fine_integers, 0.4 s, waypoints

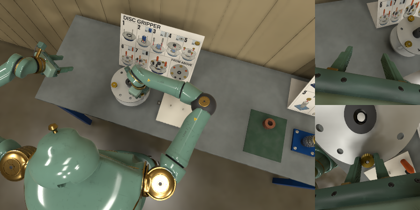R 451 -102 990, -1 0 -100, 88 -48 -1, 28. L 506 251 1109, 50 -41 -76, -63 -78 0, 66. Base. Camera 106 -219 2007, 28 3 -96, 13 -99 1
45074,-10238,99016,-27047,-15964,131,2835,50566,25145,110858,25940,-9241,9544,6557,0,0,0

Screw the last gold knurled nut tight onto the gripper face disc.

45033,-10196,98866,-30321,-8323,168,2028,50551,25137,110866,25941,-9241,9547,6557,4,12,-1
